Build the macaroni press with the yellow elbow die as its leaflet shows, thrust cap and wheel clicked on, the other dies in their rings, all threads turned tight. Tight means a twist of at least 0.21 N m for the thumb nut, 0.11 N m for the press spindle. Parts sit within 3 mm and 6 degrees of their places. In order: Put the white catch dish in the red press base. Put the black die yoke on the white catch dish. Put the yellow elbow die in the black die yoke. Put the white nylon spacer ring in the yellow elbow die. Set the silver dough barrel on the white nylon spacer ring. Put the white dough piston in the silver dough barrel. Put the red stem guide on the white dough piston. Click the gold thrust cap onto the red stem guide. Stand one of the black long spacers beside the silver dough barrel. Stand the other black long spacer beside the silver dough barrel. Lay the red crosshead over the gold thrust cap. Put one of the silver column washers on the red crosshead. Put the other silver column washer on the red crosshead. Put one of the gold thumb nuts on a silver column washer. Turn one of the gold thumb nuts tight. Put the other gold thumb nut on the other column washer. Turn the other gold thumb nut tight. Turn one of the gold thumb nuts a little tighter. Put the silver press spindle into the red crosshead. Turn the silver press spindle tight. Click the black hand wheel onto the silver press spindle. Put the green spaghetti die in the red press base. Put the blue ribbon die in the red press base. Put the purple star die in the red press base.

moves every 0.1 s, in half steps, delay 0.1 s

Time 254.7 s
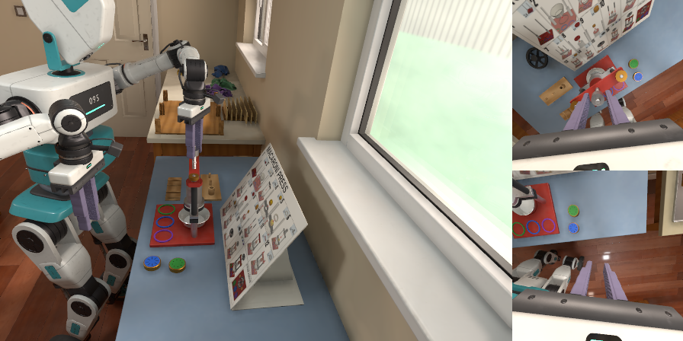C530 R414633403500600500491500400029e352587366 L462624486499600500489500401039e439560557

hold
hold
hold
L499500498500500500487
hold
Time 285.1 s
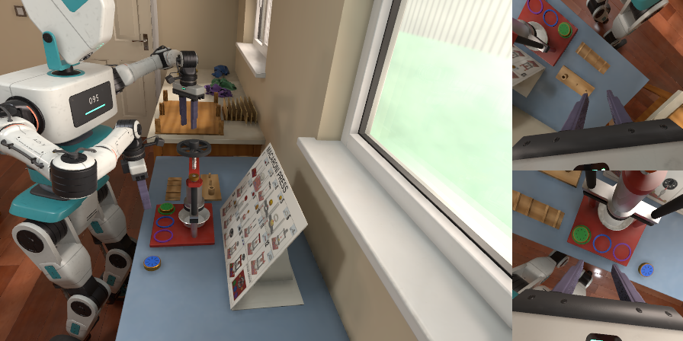C530 R421672473506600502556499417070e409598396 L443633565500600500417500555045e405581629

R503542395481410521500
R525540393477410517500
R542540391473412512500
R557540397475422508500
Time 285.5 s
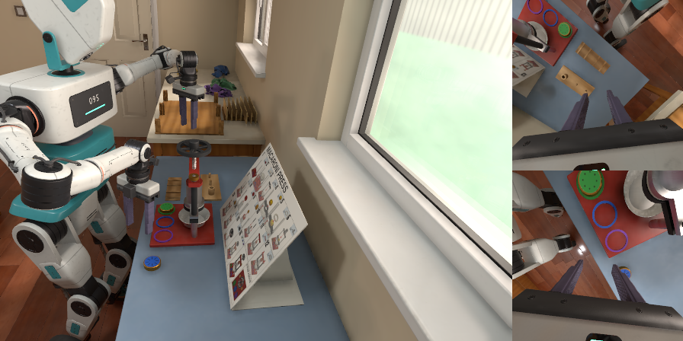C530 R425681449496599486595500470070e403598389 L443633566500600500417500555045e405581629

R566536408480436504500
R557526431486456502500e500494500
R540516458492474499500e500494500
R521506482496488498500e501498502
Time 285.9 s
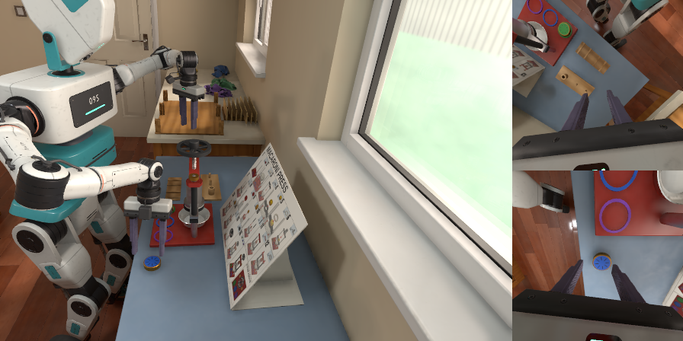C530 R437687434501597475600501505070e402597388 L443633565500600500417500555045e405580629

Re501500502
R501500502
R501498502500500497500
hold
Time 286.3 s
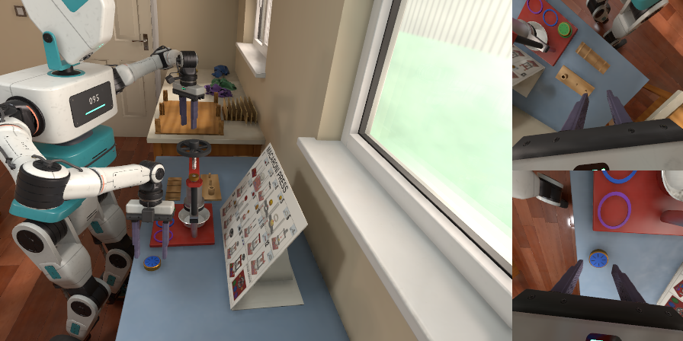C530 R438688433502597474600500507070e402597388 L443633566500600500417500555045e405581629

R500500500
R500504500
R501518502
R501532502
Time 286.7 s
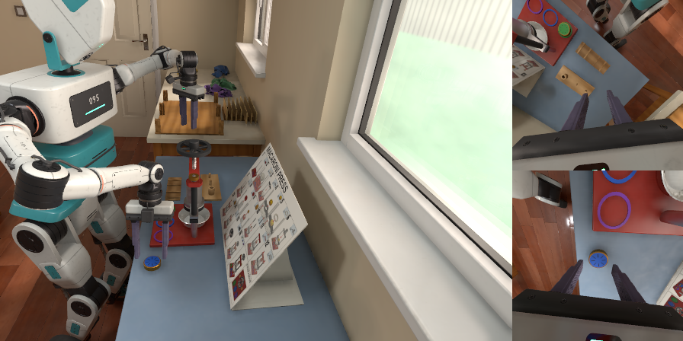C530 R438689433502597474600499507070e403598389 L443633566500600500417500555045e405581629

R500536500
R500530500500500500460
R500516500500500500460
R500504500500500500460
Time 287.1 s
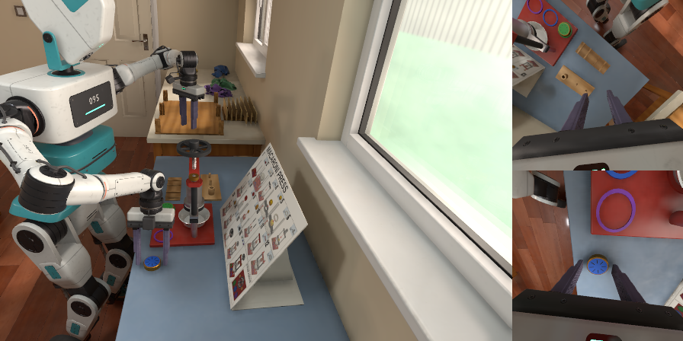C530 R438695433502597474600500507070e403601390 L443633566500600500417500555045e405581629

hold
hold
R500500500500500500460
R500500500500500500490
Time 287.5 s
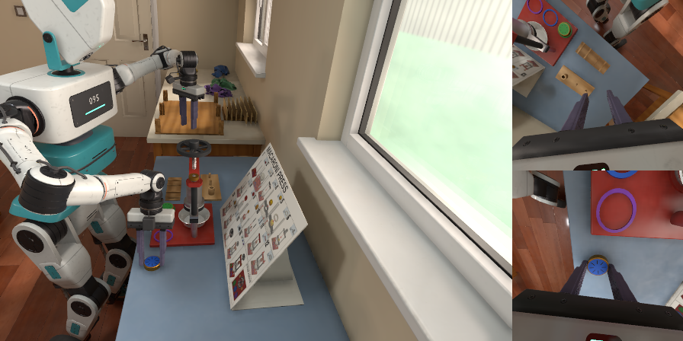C530 R438695433502597474600500507050e403601390 L443634566500600500417500555045e405581629

R500500500500500500490
R500500500500500500490
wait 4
R498482504500498500500
R493466511500494500500
R482460534500480500500
R469464560500464500500
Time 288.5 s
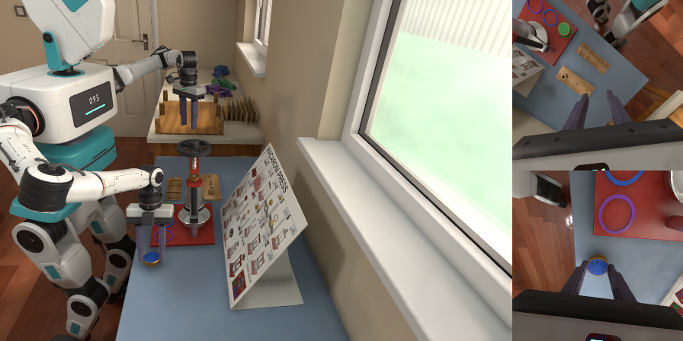C530 R436690437504597475599500514050e404599390 L443633565500600500417500555045e405581629

R469472584500444500500
R474480600498426501500e544486552
R489488608498416501500e549488564
R502494611500416500500e545490569
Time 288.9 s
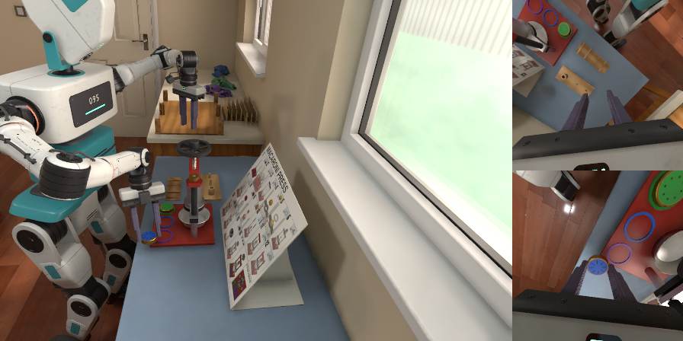C530 R431685457516596479578500562050e412596401 L443634566500600500417500555045e405581629

R518498608500422500500
R528498602501434502500
R529498578501454502500
R522498547502474499500
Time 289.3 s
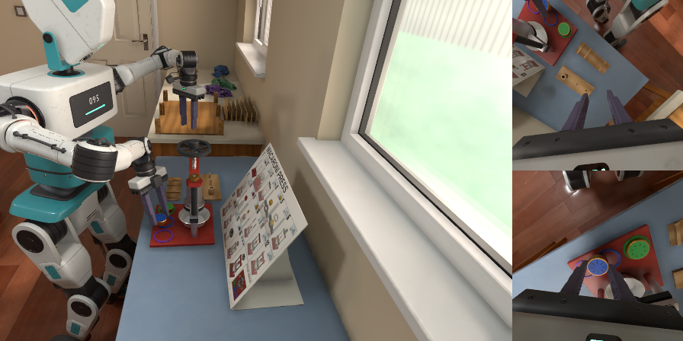C530 R436685479523597489540501592050e420595415 L443634566500600500417500555045e405581629

R511498522
R502498506502498499500
R500498500
hold
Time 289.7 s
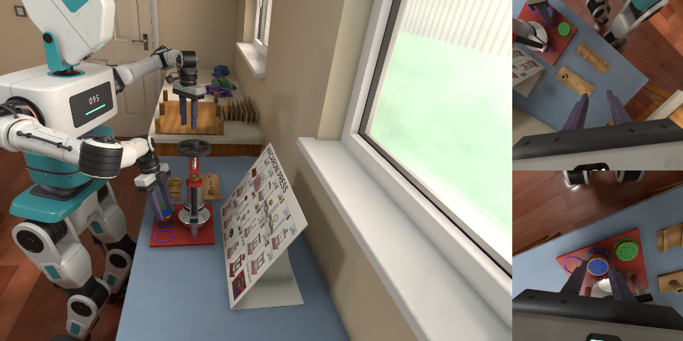C530 R437685481525596491535500594050e420595416 L443633566500600500417500555045e405581629

R500500500
R500512500
R500524500
R500522500
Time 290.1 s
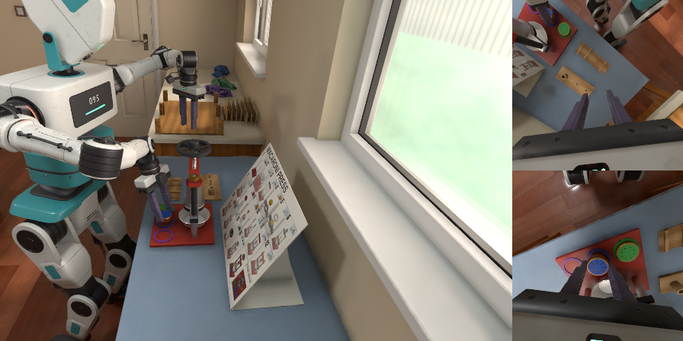C530 R437688481525596491535500594050e420597417 L443634566500600500417500555045e405581629

R500516500
R500514500
R500512500
hold
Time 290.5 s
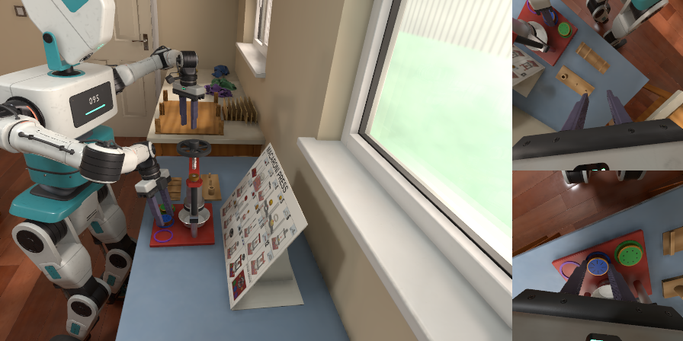C530 R437691481525596491535500594050e420599417 L443634566500600500417500555045e405581629

hold
hold
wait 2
R498502501500500500514
hold
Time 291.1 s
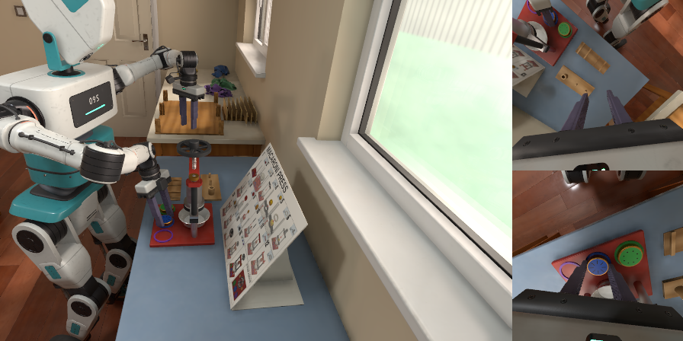C530 R437691481525596491535500594050e420599417 L443634566500600500417500555045e405581629

hold
hold
hold
hold
R502500499
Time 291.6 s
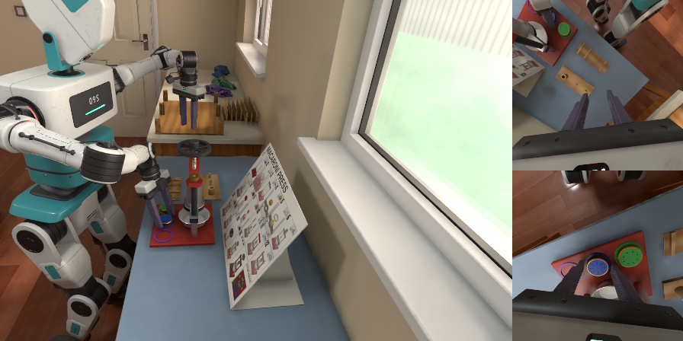C530 R437692482525596491535500594064e420599418 L443634566500600500417500555045e405581629

hold
hold
hold
hold
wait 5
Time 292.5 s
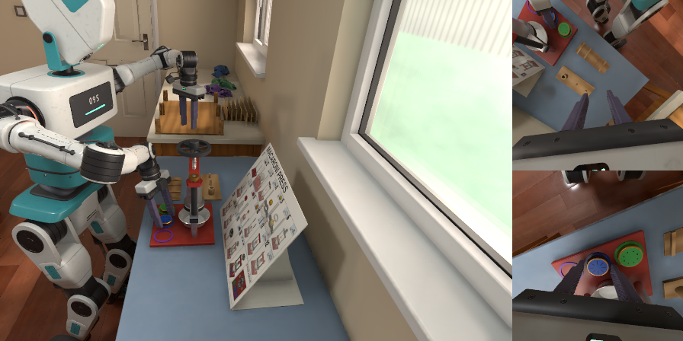C530 R437692481525596491535500594064e420599417 L443634566500600500417500555045e405581629

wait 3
R500484500 L516510510498492501500
R499464498 L535524520497482503503
R497442490500502503500 L560540531493464504500
R492428475500508503500 L579554541490448503508e495510504
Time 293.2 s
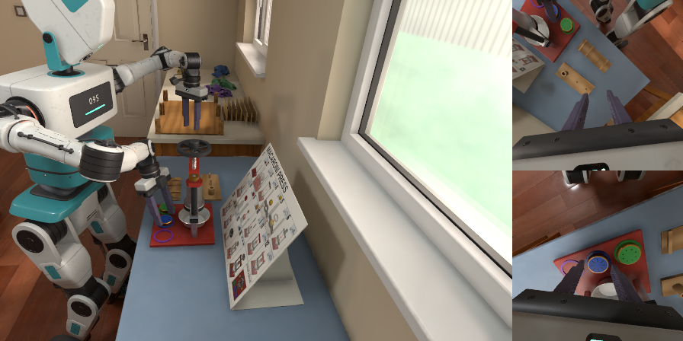C530 R437686481525596491535500594064e420595415 L448637568499600498411500546045e405583629

R483426446501522504500 L592562548486434502500
R474432417504534507500 L601564551484422500509
R468434404505542509500 L602566550482416500500
R466434401506550510500 L605564550481412496506
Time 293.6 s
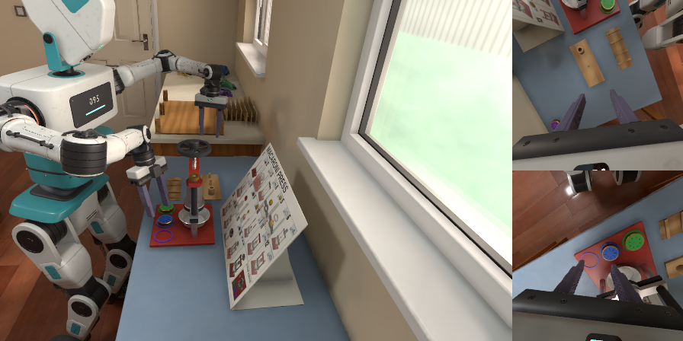C530 R433670467519598489552499585064e411586399 L469651579500599486400499495059e406586629

R466436401506554510500e422468411 L606562552482408491500
R466436401508556509500e411470416 L608562553484408487505
R467436402509558508500e401476424 L609564555486408483500
R467436402511558509500 L610564556487410482500
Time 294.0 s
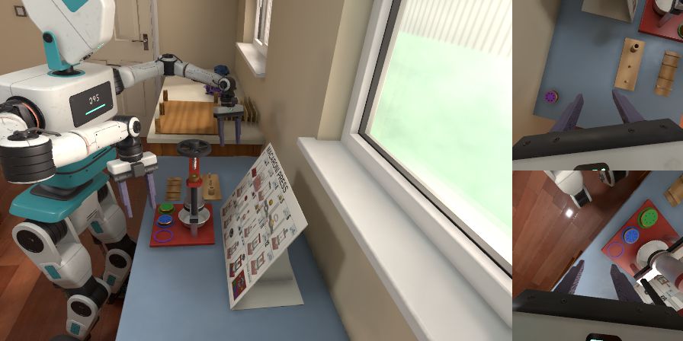C530 R426656446509599490582499557064e391580380 L492665591518596479426499433070e410589627

R469434401509554508500 L611562558492414481500
R470436402510552505500 L608562560495418481500
R472440408508546504500 L603560560497428481500
R476446418507536505500 L593554555499442483500
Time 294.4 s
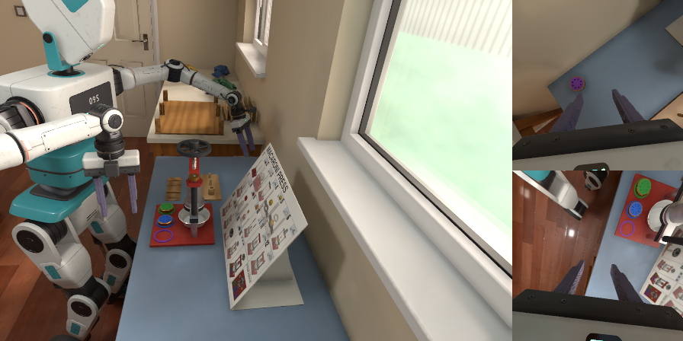C530 R419641425502600497598499521064e367581369 L515679604539592492479500402070e420594620

R482460439505524503500 L572542539500460487500
R488474461501514502500 L546526524501474492500
R493488480498508501500 L523510512
L508502504500496497500
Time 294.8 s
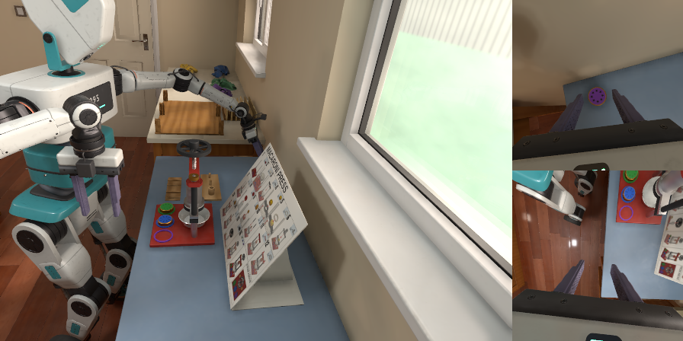C530 R415633413501600500600499505064e358583367 L528687612546589503506500400070e427600612

L504500499
R500500500
hold
L500502500
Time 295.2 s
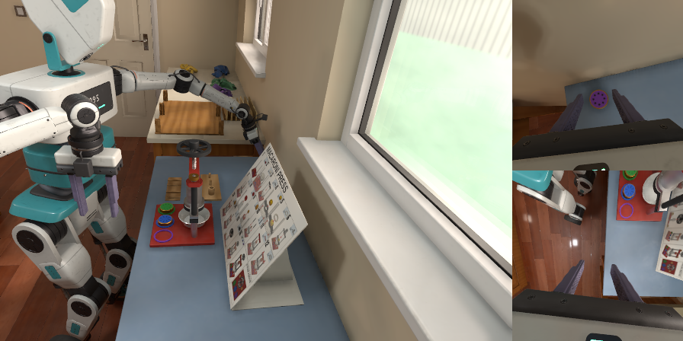C530 R415633413500600500600500504064e359583367 L529687612547588503507500400070e427600612

L499518498
L500532497
L500534497
L500528500500500500460
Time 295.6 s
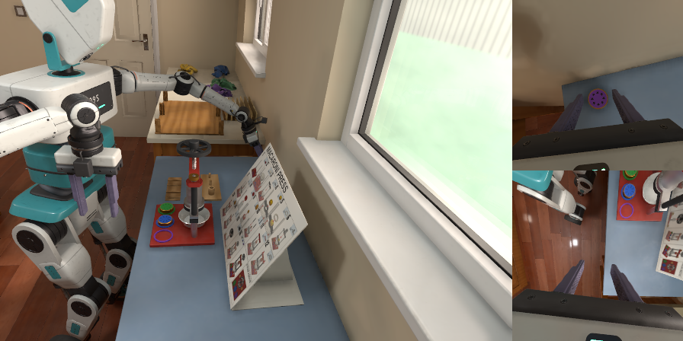C530 R415633413500600500600500504064e359583367 L529693612547588503507500400070e428603610

L500518500500500500460
L500506500500500500460
L500500500
L500500500500500500460
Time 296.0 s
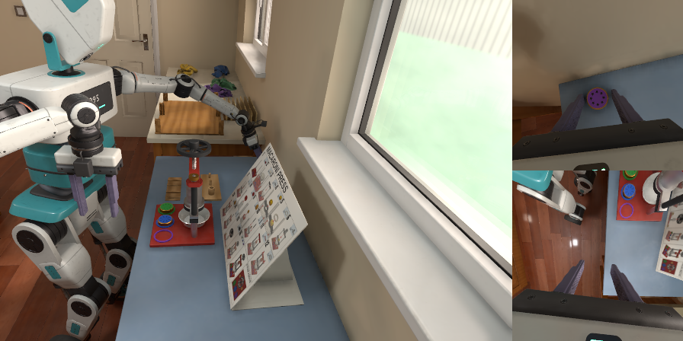C530 R415633413500600500600500504064e359583367 L529695612547588503507500400051e429604609

L500500500500500500460
L500500500500500500490
L500500500500500500490
L500500500502500499490
hold
L500500500500500500500
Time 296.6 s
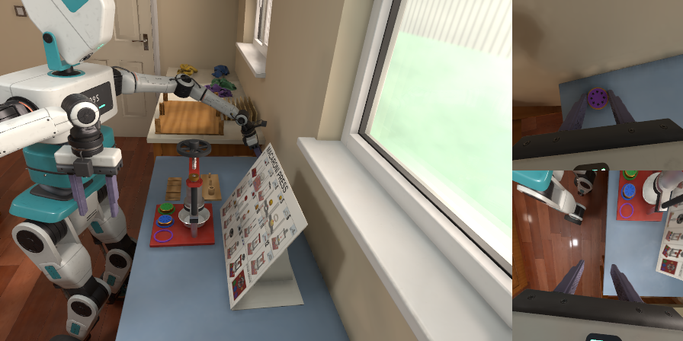C530 R415633413500600500600500504064e359583367 L529695612547588504507500400050e429604609

hold
hold
hold
hold
L497482497e500480506
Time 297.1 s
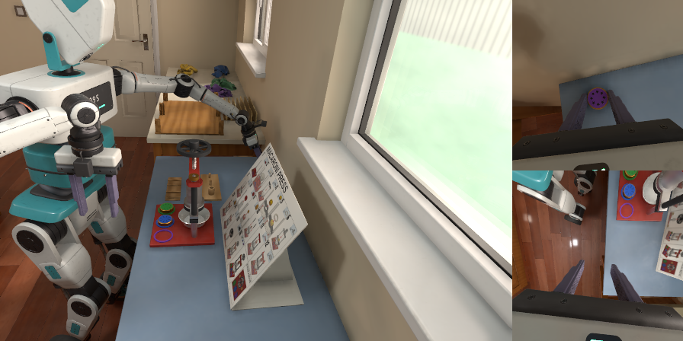C530 R415633413500600500600500504064e359583367 L529695612547588503507500400050e429604609

L494462490
L483440467500502500500
L468432443500506500500
L458430425500508500500
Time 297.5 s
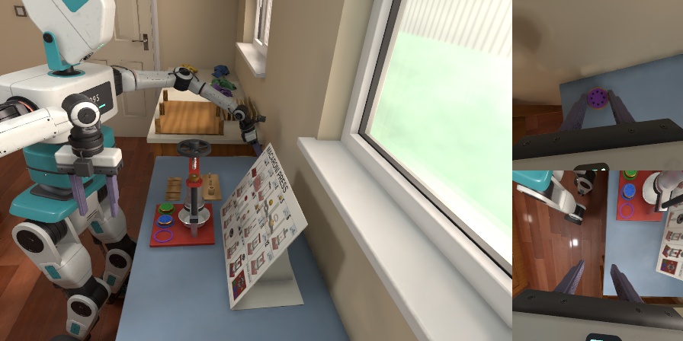C530 R415633413500600500600500504064e359583367 L525684605547588503505501400050e425594615

L452432415498510501500
L449432412498510501500
L449432412498510501500
L451432411498512501500
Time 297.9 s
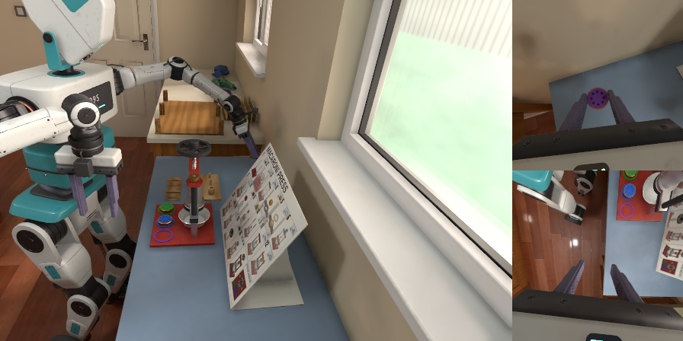C530 R415633413500600500600500504064e359583367 L514669586547588499498500400050e419587620

L452432412500512500500e491474505
L451432411500512500500e494468500
L451432411498512501500
L449434412498514501500
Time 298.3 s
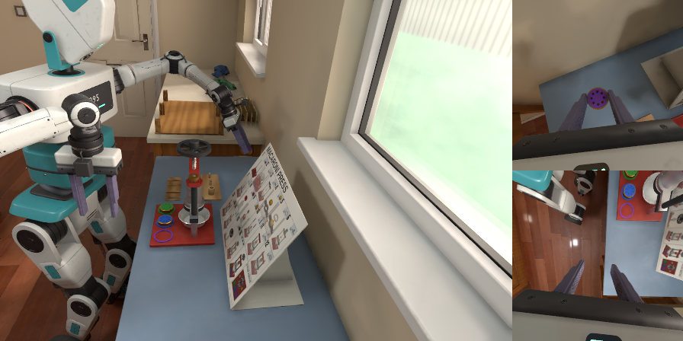C530 R415633413500600500600500504064e359583367 L503655567547588495489500401050e418581620

L451432411500514500500
L451432411500514500500
L450432409498514501500e515462474
L449432412498514501500e515458471
